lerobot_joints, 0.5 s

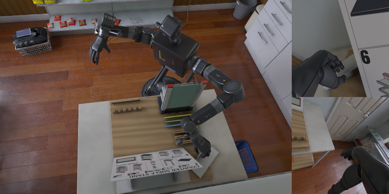R joints 114 55 -46 109 -99 115 -134, 471 -282 1076, 0 0 -100, 100 0 0, 96, tips 15 -12 123, 21 106 124, 4 106 125, -13 107 122, -28 104 102. L joints -31 129 30 95 68 -89 120, 547 518 877, 7 25 -97, -9 -96 -26, 16, tips 15 -31 124, 21 -62 125, 4 -62 125, -12 -63 122, -27 -65 109. Torso joints 136. Base. Camera 952 367 1981, -41 -26 -88, -60 80 4
{"right_j1.pos": 113.8, "right_j2.pos": 54.6, "right_j3.pos": -45.9, "right_j4.pos": 108.5, "right_j5.pos": -99.0, "right_j6.pos": 114.5, "right_j7.pos": -134.1, "right_grip.pos": 100, "right_thumb_x.pos": 15.0, "right_thumb_y.pos": -12.0, "right_thumb_z.pos": 123.1, "right_index_x.pos": 21.1, "right_index_y.pos": 105.7, "right_index_z.pos": 124.2, "right_middle_x.pos": 4.0, "right_middle_y.pos": 106.3, "right_middle_z.pos": 125.3, "right_ring_x.pos": -12.5, "right_ring_y.pos": 106.7, "right_ring_z.pos": 121.6, "right_little_x.pos": -28.1, "right_little_y.pos": 104.4, "right_little_z.pos": 102.2, "left_j1.pos": -30.6, "left_j2.pos": 129.3, "left_j3.pos": 30.0, "left_j4.pos": 94.8, "left_j5.pos": 68.1, "left_j6.pos": -88.8, "left_j7.pos": 119.9, "left_grip.pos": 17, "left_thumb_x.pos": 15.1, "left_thumb_y.pos": -31.5, "left_thumb_z.pos": 124.4, "left_index_x.pos": 21.0, "left_index_y.pos": -62.5, "left_index_z.pos": 125.2, "left_middle_x.pos": 3.7, "left_middle_y.pos": -62.4, "left_middle_z.pos": 124.9, "left_ring_x.pos": -12.1, "left_ring_y.pos": -63.3, "left_ring_z.pos": 121.8, "left_little_x.pos": -27.5, "left_little_y.pos": -64.8, "left_little_z.pos": 109.2, "t1.pos": 136.0, "forward.pos": 0.0, "left.pos": 0.0, "turn_left.pos": 0.0}

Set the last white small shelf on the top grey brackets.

{"right_j1.pos": 113.8, "right_j2.pos": 54.6, "right_j3.pos": -45.9, "right_j4.pos": 108.5, "right_j5.pos": -98.9, "right_j6.pos": 114.6, "right_j7.pos": -134.1, "right_grip.pos": 100, "right_thumb_x.pos": 14.9, "right_thumb_y.pos": -12.0, "right_thumb_z.pos": 123.1, "right_index_x.pos": 21.1, "right_index_y.pos": 105.6, "right_index_z.pos": 124.3, "right_middle_x.pos": 3.9, "right_middle_y.pos": 106.3, "right_middle_z.pos": 125.3, "right_ring_x.pos": -12.6, "right_ring_y.pos": 106.7, "right_ring_z.pos": 121.6, "right_little_x.pos": -28.2, "right_little_y.pos": 104.3, "right_little_z.pos": 102.2, "left_j1.pos": -33.3, "left_j2.pos": 128.9, "left_j3.pos": 29.2, "left_j4.pos": 94.5, "left_j5.pos": 66.5, "left_j6.pos": -86.8, "left_j7.pos": 121.7, "left_grip.pos": 17, "left_thumb_x.pos": 14.9, "left_thumb_y.pos": -31.4, "left_thumb_z.pos": 124.2, "left_index_x.pos": 21.0, "left_index_y.pos": -62.7, "left_index_z.pos": 125.2, "left_middle_x.pos": 3.7, "left_middle_y.pos": -62.6, "left_middle_z.pos": 124.9, "left_ring_x.pos": -12.1, "left_ring_y.pos": -64.1, "left_ring_z.pos": 121.7, "left_little_x.pos": -27.4, "left_little_y.pos": -64.7, "left_little_z.pos": 109.2, "t1.pos": 136.0, "forward.pos": 0.0, "left.pos": 0.1, "turn_left.pos": 0.0}
